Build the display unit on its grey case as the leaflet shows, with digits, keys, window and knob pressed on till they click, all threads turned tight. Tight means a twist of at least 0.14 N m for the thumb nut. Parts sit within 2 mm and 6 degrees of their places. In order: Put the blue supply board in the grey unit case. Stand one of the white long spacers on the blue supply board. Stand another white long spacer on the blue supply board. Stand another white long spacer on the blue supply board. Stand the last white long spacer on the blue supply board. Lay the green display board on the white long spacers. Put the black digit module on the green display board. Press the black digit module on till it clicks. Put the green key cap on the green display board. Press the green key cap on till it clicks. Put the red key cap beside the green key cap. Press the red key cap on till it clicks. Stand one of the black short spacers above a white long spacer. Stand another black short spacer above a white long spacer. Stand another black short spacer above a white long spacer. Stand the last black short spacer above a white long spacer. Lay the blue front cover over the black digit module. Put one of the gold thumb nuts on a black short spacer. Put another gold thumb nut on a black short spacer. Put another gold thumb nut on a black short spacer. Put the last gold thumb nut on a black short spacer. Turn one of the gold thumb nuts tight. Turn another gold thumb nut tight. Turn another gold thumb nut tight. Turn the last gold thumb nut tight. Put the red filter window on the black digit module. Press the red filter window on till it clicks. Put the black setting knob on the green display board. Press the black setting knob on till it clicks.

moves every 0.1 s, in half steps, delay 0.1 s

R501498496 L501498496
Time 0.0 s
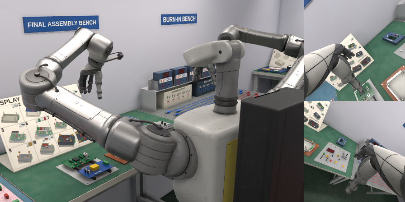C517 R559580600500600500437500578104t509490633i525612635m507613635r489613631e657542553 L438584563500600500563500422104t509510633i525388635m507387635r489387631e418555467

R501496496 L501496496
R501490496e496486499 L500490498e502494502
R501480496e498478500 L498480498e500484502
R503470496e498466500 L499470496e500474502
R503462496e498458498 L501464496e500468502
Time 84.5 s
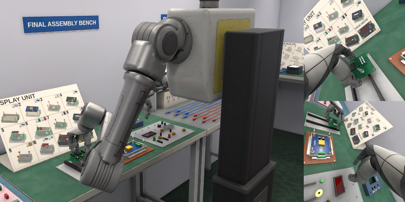C517 R485627611500600500401500485022t514524634i517577635m507547580r489543572e593565642 L428640542498600501575502434073t511495634i526406635m507405635r489455562e467607441

L599466551t500492500e536530563
L603472554t500492500e541530568
L602476555t500492500e543526570
L604480556t500492500e547522571
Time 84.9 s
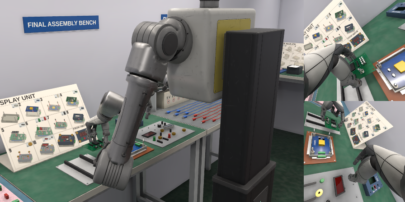C517 R485628611500600500401500485022t514524634i517577635m507547580r489543572e593565642 L446634551499600502575502434073t511495634i526406635m507405635r489455562e473612450

L603486554t500492500e549520569
L597492551502500498500t500491500e548516563
L579500539t500491500
L556508528t500492500
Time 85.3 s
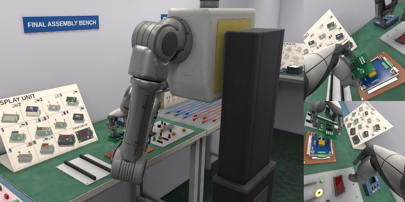C517 R485628612500600500401500485022t514524634i517577635m507547580r489543572e593565642 L469631564499600502576502435073t511495634i526406635m507405635r489455562e486616466

L530520513t500492500
L512528504t500492500
L500520498t500492500
Lt500492500
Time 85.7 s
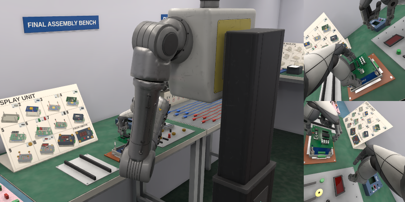C517 R485627612500600500401500485022t514524634i517577635m507547580r489543572e593565642 L474635567499600502575502434073t511495634i526406635m507405635r489455562e489617467

Lt500492500
Lt500491500
Lt500491500
L501498496t500492500
hold
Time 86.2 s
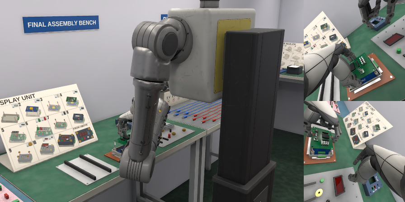C517 R485627612500600500401500485022t514524634i517577635m507547580r489543572e593565642 L474636567499600502575502434073t511495634i526406635m507405635r489455562e489617467

L499498494
hold
hold
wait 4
L500500498e488498500
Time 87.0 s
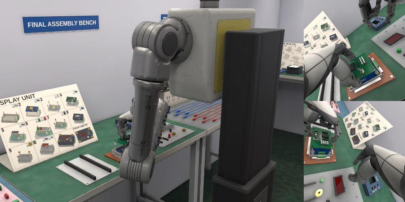C517 R485627612500600500401500485022t514524634i517577635m507547580r489543572e593565642 L474636567499600502575502434073t511495634i526406635m507405635r489455562e489617466

L500502498502502498500e479496494
L498504498e475496492
L499506496502500498500e475496494
L500506498e478496498
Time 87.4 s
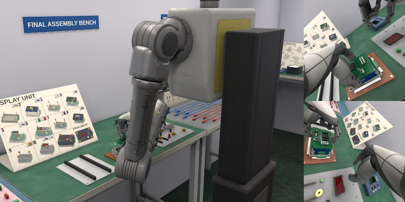C517 R485627612500600500401500485022t514524634i517577635m507547580r489543572e593565642 L474637567500600503575502434073t511495634i526406635m507405635r489455562e485616465

hold
hold
hold
hold
hold
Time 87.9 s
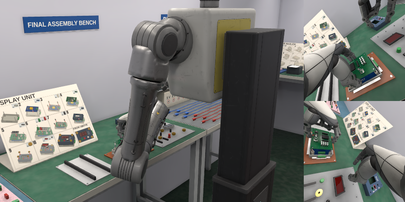C517 R485627612500600500401500485022t514524634i517577635m507547580r489543572e593565642 L474638567500600504575502434073t511495634i526406635m507405635r489455562e483615465

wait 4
L501498496502500502500
hold
L501502496
L500508498
L500510498
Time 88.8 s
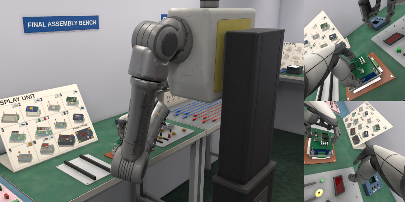C517 R485627612500600500401500485022t514524634i517577635m507547580r489543572e593565642 L474638567499600504575504434073t511495634i526406635m507405635r489455562e483615464

L500508498
L501508496
L501508496
R501498496 L500508498
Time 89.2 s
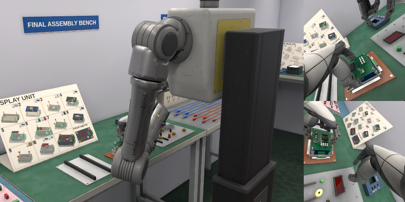C517 R485627612500600500401500485022t514524634i517577635m507547580r489543572e593565642 L474640567499600504575503434073t511495634i526406635m507405635r489455562e483615464

L500508498
L500510498
L501510496
L500508498
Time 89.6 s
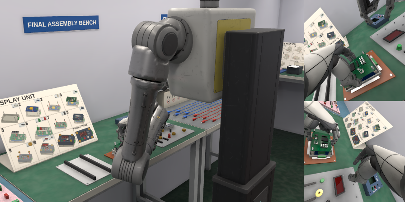C517 R485627611500600500401500485022t514524634i517577635m507547580r489543572e593565642 L474642567499600504575503434073t511495634i526406635m507405635r489455562e484616463

L500506498
L500504498
hold
hold
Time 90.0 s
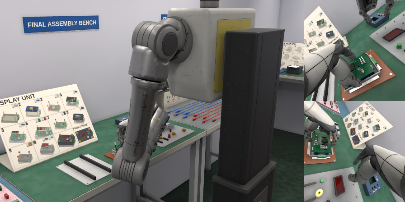C517 R485627611500600500401500485022t514524634i517577635m507547580r489543572e593565642 L474644567499600504575503434073t511495634i526406635m507405635r489455562e484616463

hold
Lt500496500i499502500m500501500
Lt500501500i500501500m500501500
Li500499500m500499500
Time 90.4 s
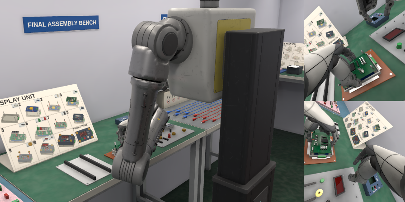C517 R485627611500600500401500485022t514524634i517577635m507547580r489543572e593565642 L474644567499600504575503434074t511495633i526405635m507405635r489455562e484616463

hold
Lt500501500i500499500m500498500
Li500498500
Lt499504500i500495500m500495500
Lt500503500i500495500r500501504
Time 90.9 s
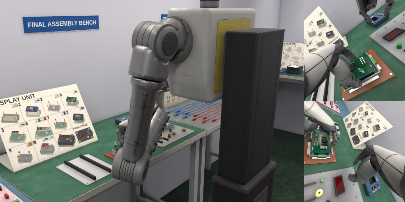C517 R485627611500600500401500485022t514524634i517577635m507547580r489543572e593565642 L474644567499600504575503434078t511497633i526403635m507403635r489455562e484616463

Lt500501500r500501506
Lr500502507
R504496501500504500500 L501490496r500501505
R513494508500510500500 L501472496
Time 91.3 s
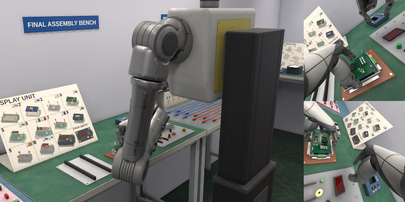C517 R485627612500600500401500486022t514524634i517577635m507547580r489543572e593565642 L474643567499600504575503434084t511499633i526399635m507399635r489457570e484616463

R533498522500526500500 L498456498r500500502
R556508542500548502500 L496444497500502500500e485498518
R581522560502568502500 L479446490500512500500e461492506
R599534575502584500500 L453456478498528500500e429482478
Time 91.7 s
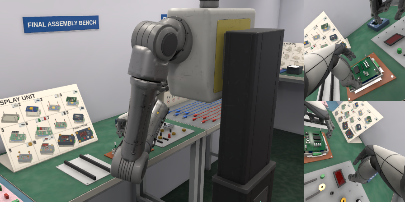C517 R496629620499600499401499517022t514524634i517577635m507547580r489543572e607569636 L472633566499600504573504432084t511499633i526399635m507399635r489457571e480615465

R603540578502590500500 L424468467498542500500e395464450
R597542575502586500500 L402476457498554500500
R581540562504572501500 L388480453498562502500
R556532542504548499500 L386482453498564502500
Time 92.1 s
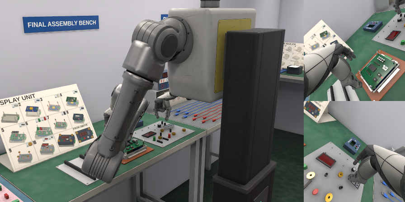C517 R513636634498600500423499564022t514524634i517577635m507547580r489543572e620576625 L457629560500600502549502413084t511499633i526399635m507399635r489457571e463609455

R533522522502528498500 L392486456498562500500
L402490457498558500500
R504502501 L421496465498544500500
L445504477500528500500
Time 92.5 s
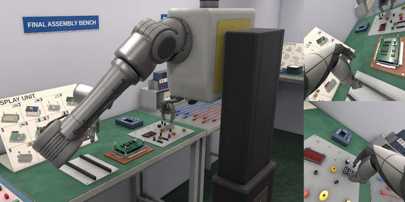C517 R519640638499600501436498577022t514524634i517577635m507547580r489543572e625580619 L434626551500600500505500400084t511499633i526399635m507399635r489457571e433582438

L472508487500516500500
hold
L498500498
hold
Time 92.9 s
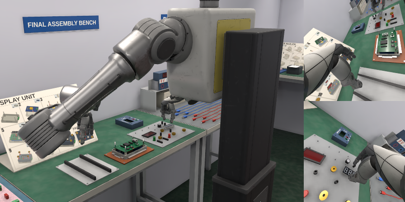C517 R519640638499600501436498577022t514524634i517577635m507547580r489543572e625580619 L430627549500600500498500400084t511499633i526399635m507399635r489457571e430578436

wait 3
L502500500
hold
hold
L502498498
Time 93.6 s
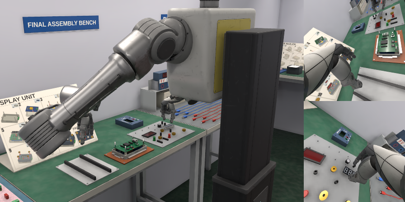C517 R519640638499600501436498577022t514524634i517577635m507547580r489543572e625580619 L430628549500600500498500400084t511499633i526399635m507399635r489457571e430578437

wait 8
R502508500
R502518500500502500500
R502530498
R500536498e493514491
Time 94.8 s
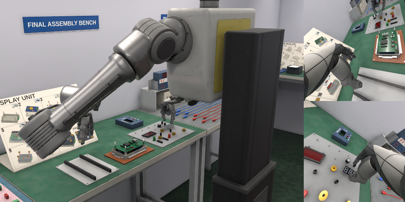C517 R519642639499600501436499577022t514524634i517577635m507547580r489543572e624581618 L430628549500600500498500400084t511499633i526399635m507399635r489457571e430578437

R500532498e493512493
R500522500502500500500t501503500i500499500e495510495
R502510498t501506500i500495500
R502504498i500492500
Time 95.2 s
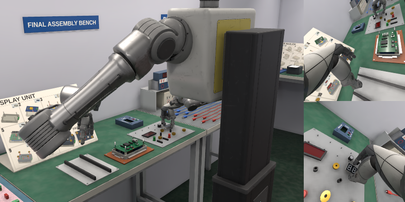C517 R519649639499600501436498577021t514524634i517577635m507547580r489543572e624584616 L430628549500600500498500400084t511499633i526399635m507399635r489457571e430578437

Rt501505500i500495500
Rt501504500i500495500
Rt500505499i500494499r500500499
Rt501515495i502484495m500500497r500500497
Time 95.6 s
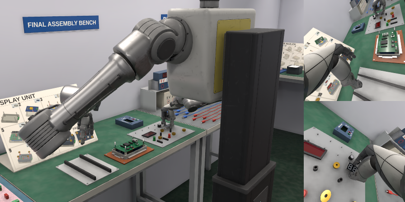C517 R519649639499600502436498577013t515530635i516572636m507547580r489543572e624584616 L430628549500600500498500400084t511499633i526399635m507399635r489457571e430578437

Rt502525491i504475490
Rt503527490i505473489m500500496r500500497
Rt503528490m500500497r500500497
Rt502528490m500500497r500500497
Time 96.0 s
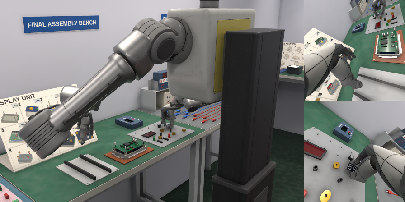C517 R519649639499600502436498577011t515531634i520569635m507547576r489544567e624584616 L430628549500600500498500400084t511499633i526399635m507399635r489457571e430578437

Rt503528490m500500497r500500497
Rt503527490m500500497r500501497
R500496498t503527490m500500497r500501497
R499486496t503527490i500473489m500500497r500501497
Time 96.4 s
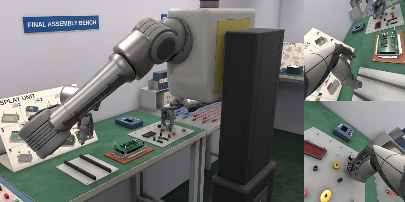C517 R519649639499600502436498577010t515531634i521569635m507547572r489544563e624584616 L430628549500600500498500400084t511499633i526399635m507399635r489457571e430578437

R494474489t504527490m500500497
R479466466t504528490i503474490m500501497r500501498
R461464441500498500500t504528490
R447466418500496500500t504528490m500502499r500502499e449538491
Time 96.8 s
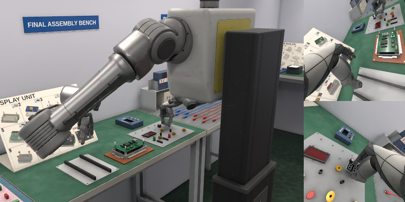C517 R516644634499600502436498577011t515531634i519570635m507548568r489545561e622585616 L431628549500600500498500400084t511499633i526399635m507399635r489457571e430578437

R439468405500494500500t504527490i501473489e436546485
R434470400e425554477
R434472400500496502500e415554472
R434474400502494502500e412550469
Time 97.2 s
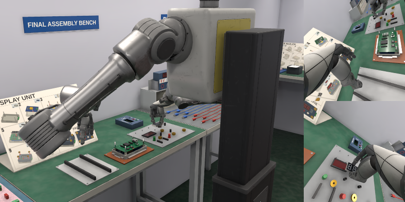C517 R503638615498600502434497575012t515531634i520570635m507549568r489547560e610594613 L430628549500600500498500400084t511499633i526399635m507399635r489457571e430578437

R434476398e407548464
R434478398500494500500
R434482398500494500500
R434484398500494500500e403532449
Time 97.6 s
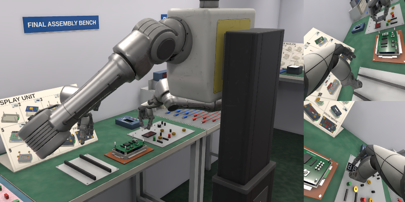C517 R489633594497600503431496572012t515531634i520570635m507549568r489547560e591604605 L430628549500600500498500400084t511499633i526399635m507399635r489457571e430578437

R434486398500494502500e403524449
R435490402e410520446
R442498409498496502500t506528490e420514446
R455508430498496502500
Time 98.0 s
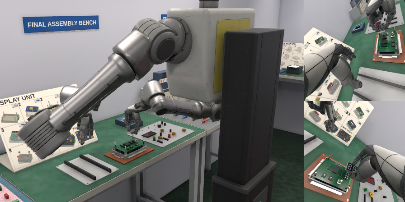C517 R474631571497600503429496570012t515531634i520570635m507549568r489547560e568611591 L430628549500600500498500400084t511499633i526399635m507399635r489457571e430578437

R471520453t507528490
R487532478t507528490
R499536494t507528490
R504524501t507528490
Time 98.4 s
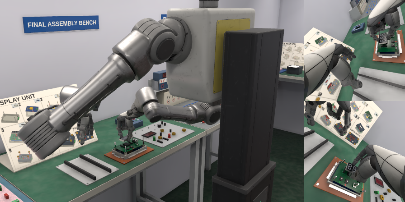C517 R469637565496600503428496569012t515532634i520570635m507549568r489547560e565612586 L430628549500600500498500400084t511499633i526399635m507399635r489457571e430578437

Rt508528490
Rt508528490
Rt508528490
Rt508528490
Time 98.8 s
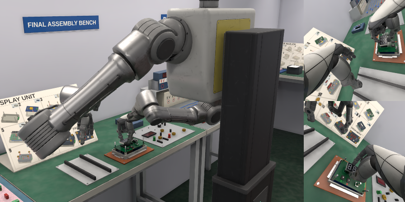C517 R469639565496600502428496569012t515532634i520570635m507549568r489547560e565612586 L430628549500600500498500400084t511499633i526399635m507399635r489457571e430578437

Rt508528490
R504498503t509528490
R504498503502500500500t509528490
Rt509528490
Rt509528490
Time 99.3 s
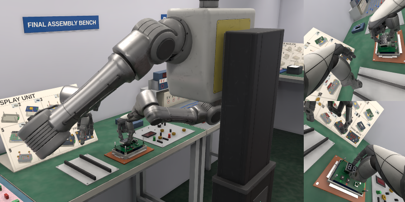C517 R470638565496600503428495569012t515532634i520570635m507549568r489547560e566612586 L430628549500600500498500400084t511499633i526399635m507399635r489457571e430578437

Rt509528490
Rt510528490
Rt510528490
Rt510528490
Rt510528490
Rt511528490
Rt511528490
Rt511528490
Rt511528490
R504500501500502500500t511528490
R504500499502508498500t512528490
R504500499504510499500t512528490
R502502498502506498500t512528489
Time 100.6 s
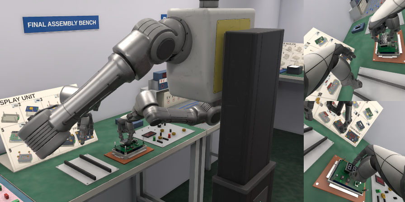C517 R470639565497600504430495571012t515532634i520570635m507549568r489547560e565612585 L430628549500600500498500400084t511499633i526399635m507399635r489457571e430578437

R502504500t512528489
R504506501t512528489
R504506501t512528490
R502508500t513527490e499498506
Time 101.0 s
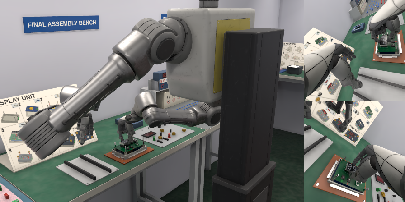C517 R470640565498600505431495572011t516532634i520570635m507549568r489547560e565612584 L430628549500600500498500400084t511499633i526399635m507399635r489457571e430578437

R502506500t513527490e497498508
Rt513528490
Rt513528490
Rt513528490
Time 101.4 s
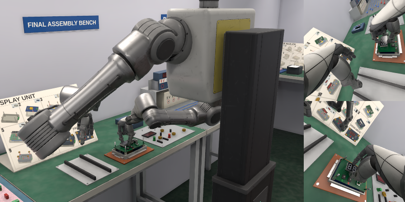C517 R470641565498600505431495572011t516532634i520570635m507549568r489547560e565612585 L430628549500600500498500400084t511499633i526399635m507399635r489457571e430578437

Rt514528490
Rt507514496i499485495
Rt500501500i500499500
Rt500499500i501500500
Ri501500500
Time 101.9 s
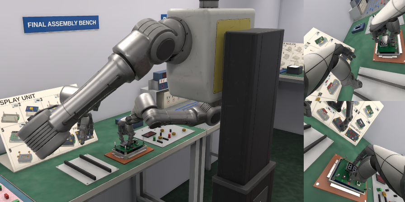C517 R470641565498600505431495572013t515531634i519571636m507549568r489547560e565612585 L430628549500600500498500400084t511499633i526399635m507399635r489457571e430578437

Ri501500500
Rt500499500i500501500
Rt500497500i501504500
Rt500496500
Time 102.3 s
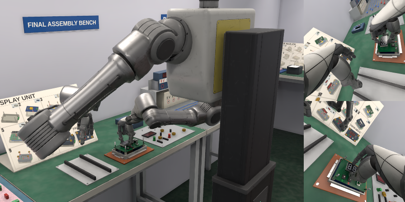C517 R470641565498600505431495572015t515529634i520573636m507549568r489547560e565612585 L430628549500600500498500400084t511499633i526399635m507399635r489457571e430578437

Ri500502500m500499502r500499502
Rt500497500i499500500
R502494500i499499500
R502484500t499497500m500500501
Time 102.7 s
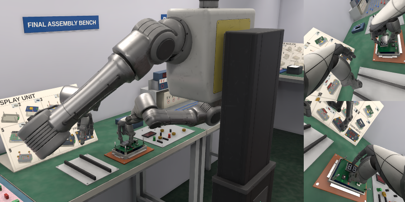C517 R470641565498600505431495572018t515527634i520576636m507548569r489546562e565612585 L430628549500600500498500400084t511499633i526399635m507399635r489457571e430578437

R504478501
R504474503i498500499m500499505r500498504
R505480505498500500500t500503501i496498500m500499510r500497509
R507490509494502499500t500504500i497497499
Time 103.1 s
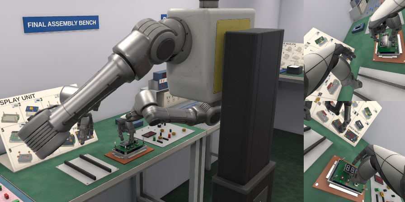C517 R470637566498600505431495572021t514524634i519575636m507548572r489545563e564612585 L430628549500600500498500400084t511499633i526399635m507399635r489457571e430578437

R507498509t501511498i500489498m500500502r500500502
R505500505496500499500t500501500i500498500m500500501r500500501
Rt500502501i500498501
R502498500500500500500t500503501i499499501
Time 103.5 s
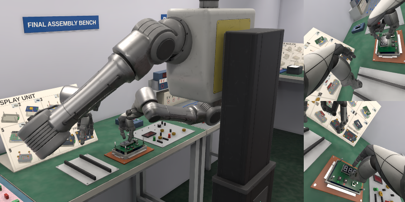C517 R471636567498600502432498573009t516532633i517568634m507547578r489543570e565612585 L430628549500600500498500400084t511499633i526399635m507399635r489457571e430578437

R502498500t501506500i500496500
Rt501505500i501494500
Rt501504500
Rt501505498i501494498
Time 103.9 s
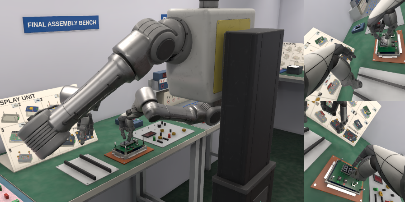C517 R471636567498600501432498573004t516536634i517564636m507547580r489543571e565612585 L430628549500600500498500400084t511499633i526399635m507399635r489457571e430578437

Rt501516495i502484494m500500497r500501498
Rt500500501i499501501m500500501r500500501
Rt500503499i501497499m499500500r500500499
Rt499498501i500501501m500500496r500500497
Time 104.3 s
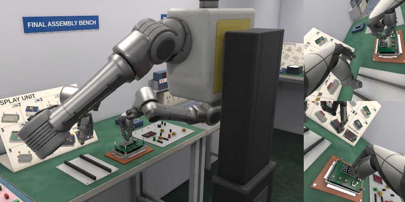C517 R471636567498600502432498573000t517542633i518558634m507547579r489543571e565612585 L430628549500600500498500400084t511499633i526399635m507399635r489457571e430578437

R502500500t500499501i500501501m500500501r500500501
R502502500t500500502i499501502
R502504500t500502501i500498501
R504506501t501504500i501496500
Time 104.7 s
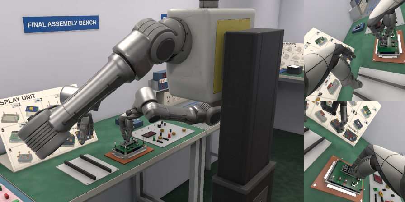C517 R471637567498600502432498573000t517541634i518559636m507547580r489543571e565612585 L430628549500600500498500400084t511499633i526399635m507399635r489457571e430578437

R504508501t501505498i501494498
R502512500t501515495i502485494m500500497r500501497
R502516500t503524490i504476489r500500497
R502522500t503528487i505473486m500500496r500500497
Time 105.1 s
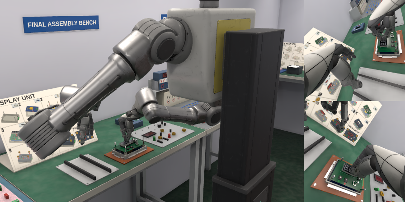C517 R471638567498600501432498573000t518544634i518555635m507547579r489544570e565612585 L430627549500600500498500400084t511499633i526399635m507399635r489457571e430578437

R504526501t503527487m500500497r500500497
R502530500t503527488i505473486m500500497r500500497
R502530500t503527488m500500497r500500497
R502530502t503527488m500500497r500501497
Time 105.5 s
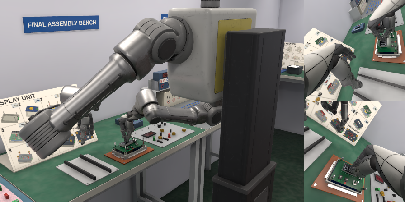C517 R471638567497600501432497573000t518545634i518555635m507547574r489544566e566612585 L431627549500600500498500400084t511499633i526399635m507399635r489457571e430578437

Rt503527488m500500497r500501497
Rt503527488m500500497r500501497
Rt503527488m500500497r500501497
R502522500t502523489i504477488m500500499r500500499e501498506
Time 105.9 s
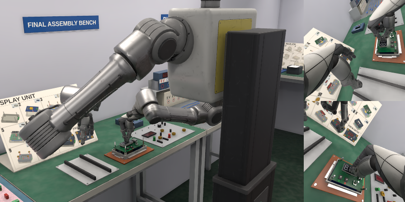C517 R471638567497600501432497573000t518545634i518555635m507547570r489545562e566612585 L431628549500600500498500400084t511499633i526399635m507399635r489457571e430578437

R502506500t500509495i501491495m500500504r500499504
R504488503t499493500i499507500m500500509r500499506
R507470505500498498500t498488501i498513501m500500509r500499506
R520460515502488500500r500499506
